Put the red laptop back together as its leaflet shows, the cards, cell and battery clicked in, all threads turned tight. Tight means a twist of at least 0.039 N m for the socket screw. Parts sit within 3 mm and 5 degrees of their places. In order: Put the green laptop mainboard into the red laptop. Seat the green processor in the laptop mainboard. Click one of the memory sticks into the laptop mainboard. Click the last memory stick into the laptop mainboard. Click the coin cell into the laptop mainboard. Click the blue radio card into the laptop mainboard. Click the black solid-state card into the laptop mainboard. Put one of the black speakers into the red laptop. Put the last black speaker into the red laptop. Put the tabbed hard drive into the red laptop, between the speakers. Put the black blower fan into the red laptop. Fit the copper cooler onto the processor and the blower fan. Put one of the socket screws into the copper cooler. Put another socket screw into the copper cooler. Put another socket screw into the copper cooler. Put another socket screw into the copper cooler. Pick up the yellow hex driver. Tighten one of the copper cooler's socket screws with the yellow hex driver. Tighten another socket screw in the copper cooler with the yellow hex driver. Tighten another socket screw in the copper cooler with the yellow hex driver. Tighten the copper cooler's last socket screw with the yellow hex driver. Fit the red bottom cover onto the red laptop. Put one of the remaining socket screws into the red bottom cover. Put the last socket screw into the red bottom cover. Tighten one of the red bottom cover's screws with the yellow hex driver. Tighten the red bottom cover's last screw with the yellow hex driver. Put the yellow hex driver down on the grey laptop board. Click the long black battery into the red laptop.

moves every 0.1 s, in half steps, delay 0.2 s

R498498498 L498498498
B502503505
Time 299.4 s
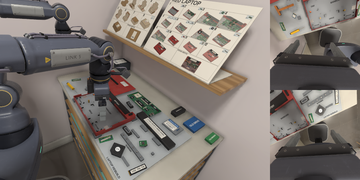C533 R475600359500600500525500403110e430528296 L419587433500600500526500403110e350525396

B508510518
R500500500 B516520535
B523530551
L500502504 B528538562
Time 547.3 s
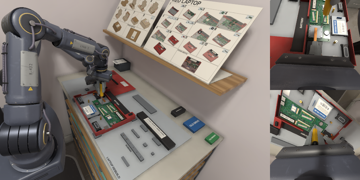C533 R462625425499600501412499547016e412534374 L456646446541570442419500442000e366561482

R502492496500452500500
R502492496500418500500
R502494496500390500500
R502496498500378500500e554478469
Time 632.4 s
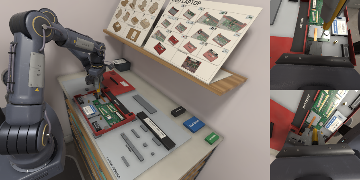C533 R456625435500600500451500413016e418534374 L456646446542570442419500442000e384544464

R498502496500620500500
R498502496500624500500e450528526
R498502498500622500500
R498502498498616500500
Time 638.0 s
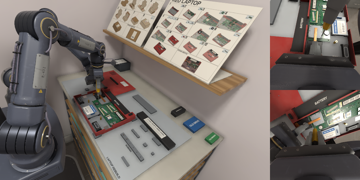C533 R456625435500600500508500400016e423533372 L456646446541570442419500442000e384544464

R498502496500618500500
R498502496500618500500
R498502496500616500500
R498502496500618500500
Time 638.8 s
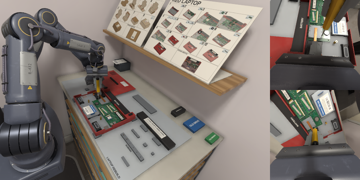C533 R456625435500600501400500501016e406539379 L456646446542570442419500442000e384544464

hold
hold
R500502496500502500500
hold
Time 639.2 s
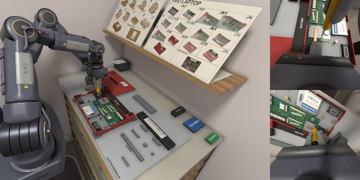C533 R455625435500600500409500541016e403542381 L456646446542570442419500442000e384544464

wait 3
R500500496500488500500
R500498496500476500500
R500490496500480500500
R500484496
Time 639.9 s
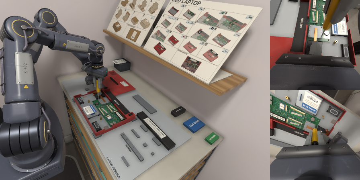C533 R455625435500600501407500536016e404541381 L456646446542570442419500442000e384544464

R500486498
hold
R500498498
hold
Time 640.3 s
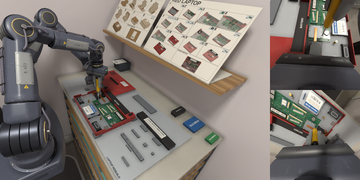C533 R455623435500600500405500530016e404540380 L456646446541570442419500442000e384544464

R500496498500498500500
R502490498500480500500
R504486498500458500500
R508488495500426500500
R510494495500400500500
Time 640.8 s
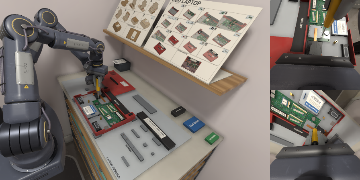C533 R456622435500600500402500521016e406539379 L456646446542570442419500442000e384544464

R512498495500388500500
R512498497500382500500e543484482
R512498495500382500500
R512498495500382500500
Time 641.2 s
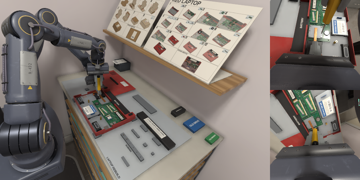C533 R458621434500600500412500453016e414535375 L456646446541570442419500442000e384544464

R512498495500386500500
R512498497500382500500
R510498497500382500500
R510498495500384500500
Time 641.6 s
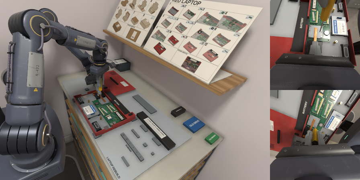C533 R460621434500600500477500403016e424532371 L456646446541570442419500442000e384544464

R512500495500382500500e539498487
R512500495500384500500
R512500495500382500500
R512498495500382500500
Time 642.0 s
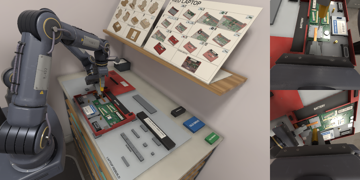C533 R463621433500600500556500417016e433531368 L456646446541570442419500442000e384544464

R512498497500384500500
R512498497500384500500
R512498495500382500500
R510498495500384500500
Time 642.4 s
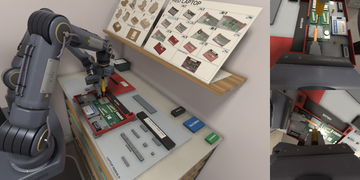C533 R465621433500600500599500487016e442532365 L456646446541570442419500442000e384544464

R510498497500384498500e529506490
R512498497500382500500e529506492
R512500495500384500500
R512500495500384500500
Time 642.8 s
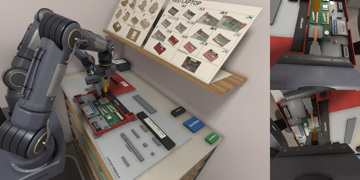C533 R468621433500600500576500566016e449533362 L456646446541570442419500442000e384544464

R510500495500382500500
R510498497500386500500
R510498497500394500500
R510500495500404500500
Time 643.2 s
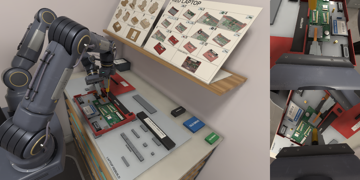C533 R470621432500600500502500600016e457535360 L456646446541570442419500442000e384544464

R506504496502430500500
R502508498502458500500
R500506498500482500500
R500502498
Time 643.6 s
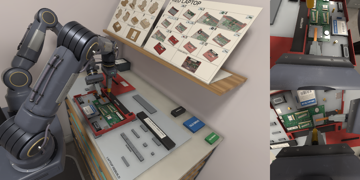C533 R472621432500600500446500584016e461537358 L456646446541570442419500442000e384544464

hold
hold
hold
hold
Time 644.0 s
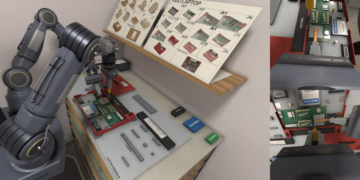C533 R472622432500600500442500581016e461537359 L456646446541570442419500442000e384544464

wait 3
R500504498
R500510498
R500512498
R500510498
R500506498
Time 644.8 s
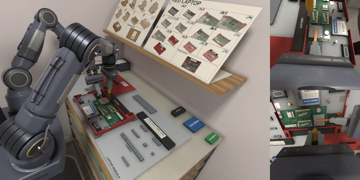C533 R472624432500600500442500581016e462537359 L456646446541570442419500442000e384544464

hold
hold
R498502498500548500500
R498502500500594500500
